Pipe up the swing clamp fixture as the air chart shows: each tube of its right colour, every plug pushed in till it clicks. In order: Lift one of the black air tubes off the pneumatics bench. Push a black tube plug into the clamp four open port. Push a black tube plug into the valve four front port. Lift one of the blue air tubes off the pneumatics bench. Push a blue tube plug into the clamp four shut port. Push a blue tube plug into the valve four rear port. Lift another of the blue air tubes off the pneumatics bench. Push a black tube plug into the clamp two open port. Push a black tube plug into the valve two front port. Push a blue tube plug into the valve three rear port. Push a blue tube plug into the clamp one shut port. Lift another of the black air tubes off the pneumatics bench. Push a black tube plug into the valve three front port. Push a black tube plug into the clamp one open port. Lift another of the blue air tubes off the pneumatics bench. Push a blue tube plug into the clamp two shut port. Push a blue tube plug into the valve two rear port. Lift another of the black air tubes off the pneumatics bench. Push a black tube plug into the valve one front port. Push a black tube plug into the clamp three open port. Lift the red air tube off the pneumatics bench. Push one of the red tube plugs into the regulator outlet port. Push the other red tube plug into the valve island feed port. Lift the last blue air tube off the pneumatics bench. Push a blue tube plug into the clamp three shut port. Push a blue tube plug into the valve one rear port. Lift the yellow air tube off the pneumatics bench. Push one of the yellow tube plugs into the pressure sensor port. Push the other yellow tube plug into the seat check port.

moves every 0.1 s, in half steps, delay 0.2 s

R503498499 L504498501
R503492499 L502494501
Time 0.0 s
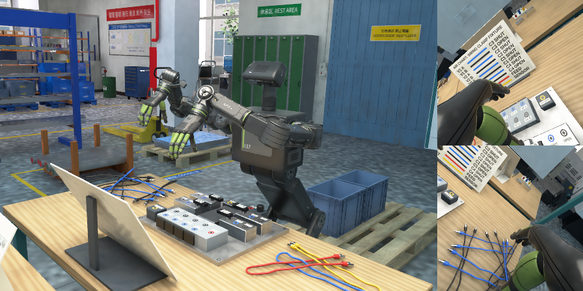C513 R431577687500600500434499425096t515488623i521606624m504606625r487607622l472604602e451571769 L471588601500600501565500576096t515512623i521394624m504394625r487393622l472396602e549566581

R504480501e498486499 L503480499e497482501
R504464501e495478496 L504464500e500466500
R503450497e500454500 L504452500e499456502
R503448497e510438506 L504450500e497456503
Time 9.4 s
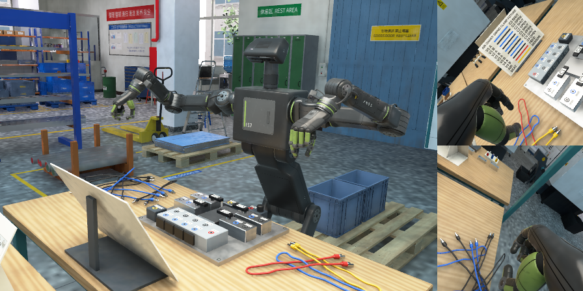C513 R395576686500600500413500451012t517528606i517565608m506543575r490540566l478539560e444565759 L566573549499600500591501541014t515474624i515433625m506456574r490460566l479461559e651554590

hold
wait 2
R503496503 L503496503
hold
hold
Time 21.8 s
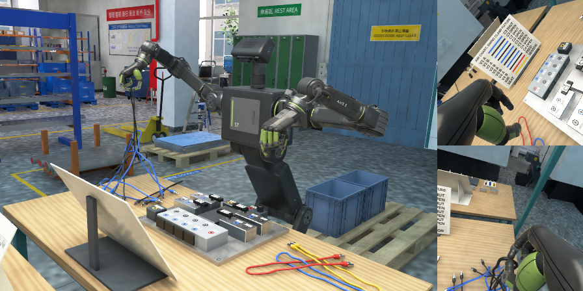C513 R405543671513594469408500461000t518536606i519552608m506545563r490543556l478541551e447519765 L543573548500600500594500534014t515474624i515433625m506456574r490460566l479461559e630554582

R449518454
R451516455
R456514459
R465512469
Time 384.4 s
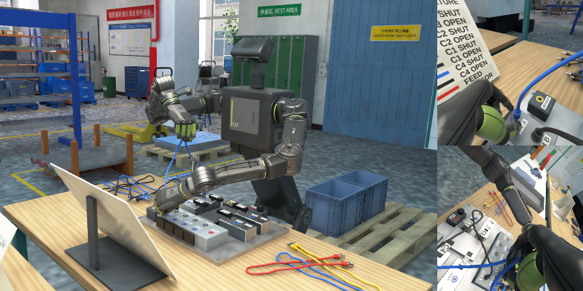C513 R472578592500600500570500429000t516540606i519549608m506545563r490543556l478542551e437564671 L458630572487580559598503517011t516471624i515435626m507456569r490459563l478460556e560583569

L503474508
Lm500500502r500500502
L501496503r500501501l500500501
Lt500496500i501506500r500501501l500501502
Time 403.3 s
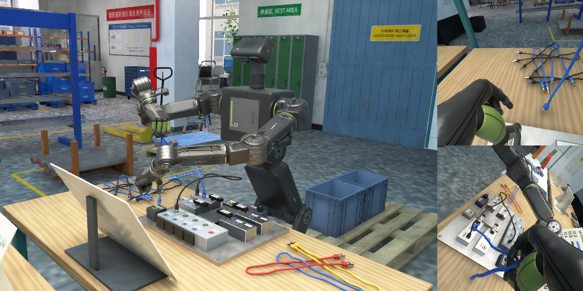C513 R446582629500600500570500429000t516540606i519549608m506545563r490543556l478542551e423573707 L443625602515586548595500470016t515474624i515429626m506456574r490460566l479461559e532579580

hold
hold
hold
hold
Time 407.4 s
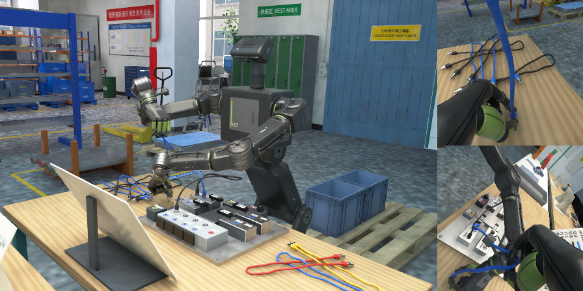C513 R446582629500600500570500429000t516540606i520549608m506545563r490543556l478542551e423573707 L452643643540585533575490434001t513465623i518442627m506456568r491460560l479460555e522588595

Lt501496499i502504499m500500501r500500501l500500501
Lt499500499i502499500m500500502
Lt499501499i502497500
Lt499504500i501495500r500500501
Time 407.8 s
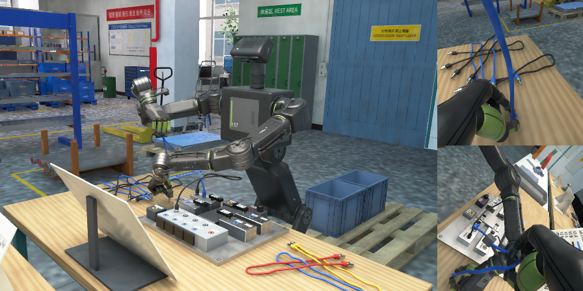C513 R446582629500600500570500429000t516540606i520549608m506545563r490543556l478542551e423573707 L452643643540585533575490434004t514467624i517441627m506456567r490460559l479460554e522588595

Lt500510500i499489499m500500503r500500502l500500502
Lt501507501i498492499m500500504r500499503l501501503
Lt502502500i498496499m500500505r500499503
Li498500500r500499503l500500502
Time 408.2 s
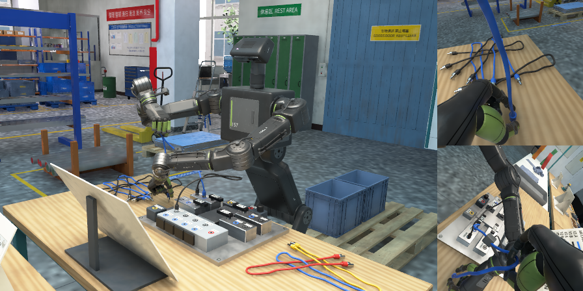C513 R446582629500600500570500429000t516540606i520549608m506545563r490543556l478542551e423573707 L452643643540585533575490434014t513474624i517433626m506456570r490460561l478460556e522588595

Li499501500r500500502l500500502
Lm500500501r500500502
hold
hold
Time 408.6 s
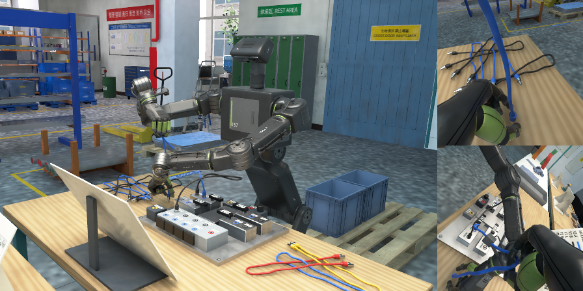C513 R446582629500600500570500429000t516540606i520549608m506545563r490543556l478542551e423573707 L452643643540585533575490434015t515474624i515432626m506456574r490459565l479461559e522588595

L503498497
L506498496t500497501i500506500
L506498496
Lt500496501i500506500
Lt500495500i501506500
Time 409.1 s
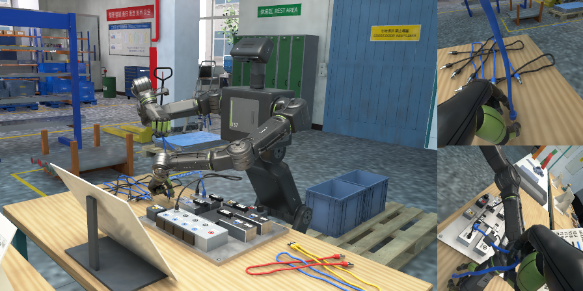C513 R446582629500600500570500429000t516540606i520549608m506545563r490543556l478542551e423573707 L452643643540585533575490434010t515471625i515437626m506456574r490459566l479461559e522588594

Lt500494500i501506500
Lt500494500i501507500
Lt500495498i500506498
Lt501487495i502514494m500500498r500500498l500499498
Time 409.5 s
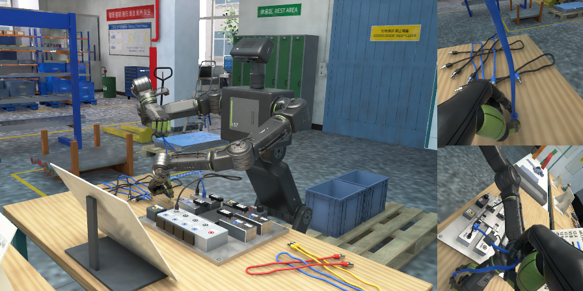C513 R446582629500600500570500429000t516540606i520549608m506545563r490543556l478542551e423573707 L452643643540585533575490434004t515467625i516441627m506456574r490459566l479461559e522588594

Lt502479492i504521491m500500497r500500497l501500497
Lt502477491i504522490m500500497l501500497
Lt502477491m500500497r500500497l501499498
Lt505478492i500522490m500500497r500500497l500500498
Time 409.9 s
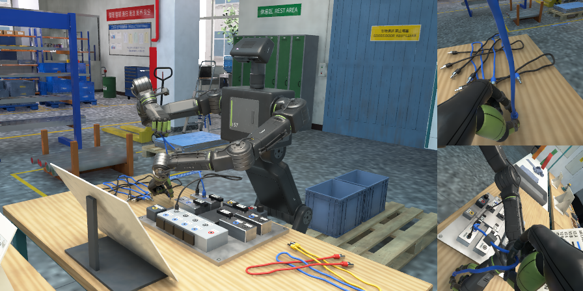C513 R446582629500600500570500429000t516540606i520549608m506545563r490543556l478542551e423573707 L452643643540585533575490434001t513465624i520442626m506456571r490460563l479461556e522588594

Lt507479492m500500497l500500498
Lt508479492m500500497r500500497l500500498
hold
Lm500500497r500499497l500499498
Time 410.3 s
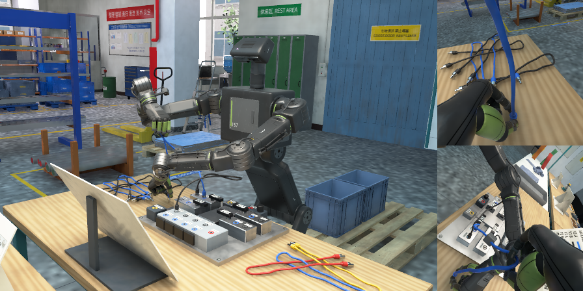C513 R446582629500600500570500429000t516540606i520549608m506545563r490543556l478542551e423573707 L452643643540585533575490434002t514466624i516442625m507456568r491460560l479460554e522588594

hold
Lt503478491m500500497r499499498l500499498
L503496499
R505492498 L498488489
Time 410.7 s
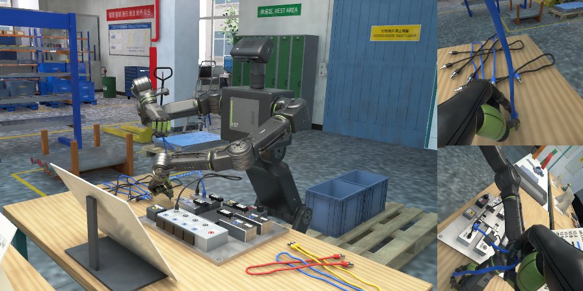C513 R446582629500600500570500429000t516540606i520549608m506545563r490543556l478542551e423573707 L452643643540585533575490434002t516466624i516442625m507456565r490459557l479459552e522588594

R511486494 L493476474m500499499r500498499l500499500
R519476501 L488466454500496500500e492474493
R525470512 L485460440502488501500e495470485
R531468508 L484460431502482501500
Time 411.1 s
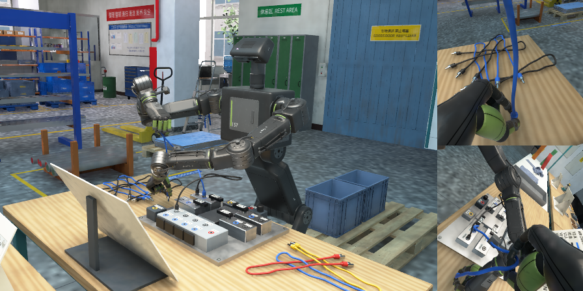C513 R448580629500600500570500429000t516540606i520549608m506545563r490543556l478542551e423572706 L450639637540585534576490435002t516466624i516442625m507455563r490457556l478458551e521585593

R535470492 L483460429504476501500
R537474478 L484464425504474501500
R533478470 L485466423504474501500
R528484466 L487468422504474501500
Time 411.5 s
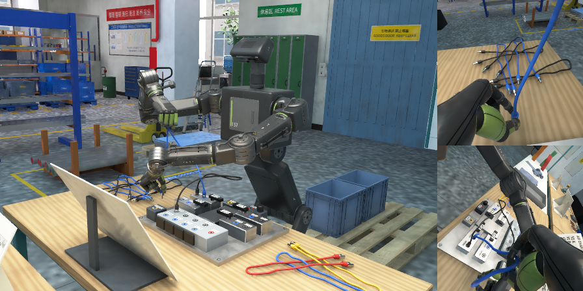C513 R454574627500600500570500429000t516540606i519549608m506545563r490543556l478542551e423568702 L445631622533585542585492448002t516466624i516442625m507455563r490457556l478458551e524581588

R525486464 L491468424504474501500
R523490464 L497472424504472501500
R520494465 L501476421503472503500
R520496460 L510478420503474503500
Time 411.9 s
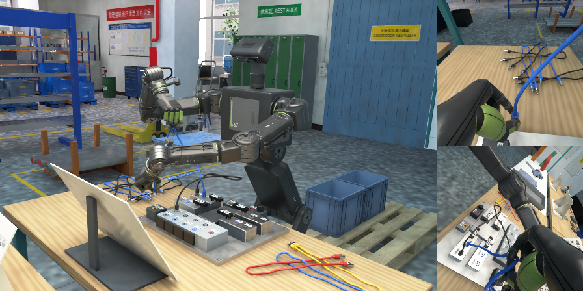C513 R459571620500600500570500429000t516540606i520549608m506545563r490543556l478542551e425566693 L442625605523583550594494466002t516466624i516442625m507455563r490457556l478458551e527578584

R520498454 L518482421503474503500t501478492e531488471
R520496450 L526484422503474503500
R517496451 L536488424501474503500
R518500453 L543492429504474501500
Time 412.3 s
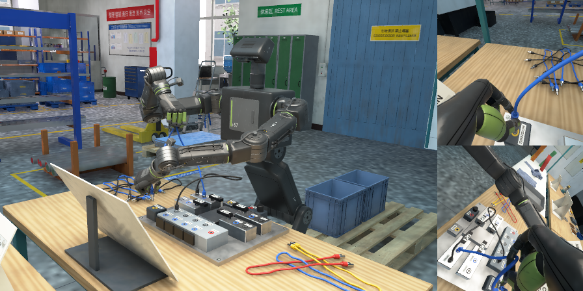C513 R463571610500600500570500429000t516540606i520549608m506545563r490543556l478542551e429564685 L444621588511583555599497486002t516466624i516442625m507455563r490457556l478458551e535576577

R520502454 L548494431503474503500
R524502456 L549494435503474503500
R528504455 L550496438503474503500
R527504459 L544496448501480503500e548498482
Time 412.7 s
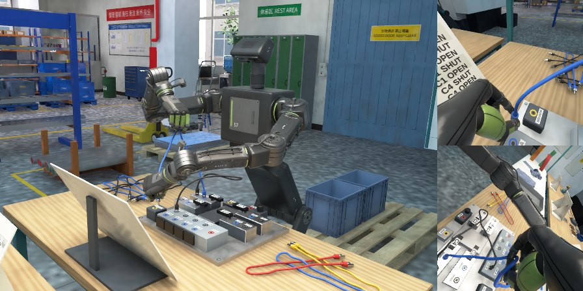C513 R468572598500600501570500429000t516540606i520549608m506545563r490543556l478542551e433562676 L454620570496581558600499508002t516466624i516442625m507455563r490457556l478458551e549577570

R522504466 L536496458500488500500
R512502481 L519496478500494500500
R503500497 L507498494
hold
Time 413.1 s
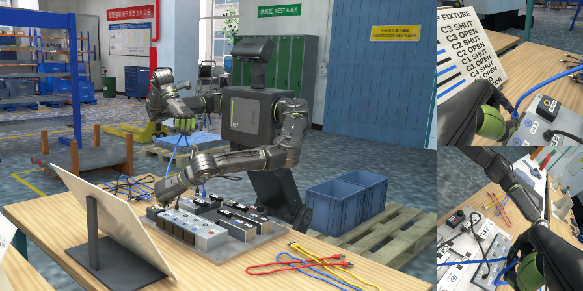C513 R472573591500600501570500429000t516540606i520549608m506545563r490543556l478542551e438561670 L460620562490581558599500517002t516466624i516442625m507455563r490457556l478458551e558577567

hold
hold
hold
hold
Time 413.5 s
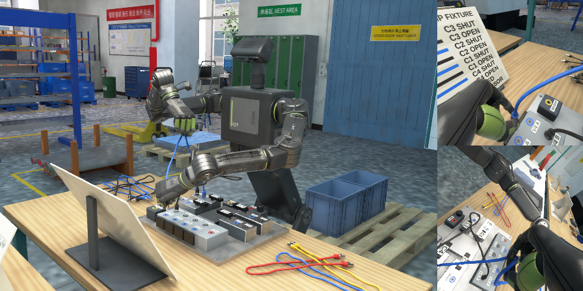C513 R472573591500600500570500429000t516540606i520549608m506545563r490543556l478542551e438561670 L460620562490581558599500516002t516466624i516442625m507455563r490457556l478458551e558577568

R500496504 L499496504
hold
hold
R499498504 L500498504
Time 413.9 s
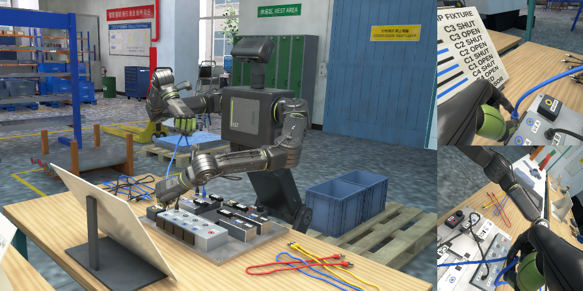C513 R472573591500600500570500429000t516540606i520549608m506545563r490543556l478542551e438561670 L460620562490581558599500516002t516466624i516442625m507455563r490457556l478458551e558577568

hold
L500500511
R499498502 L495504530502500501500
R500500500 L493510547
R499502497 L491516552502500501500
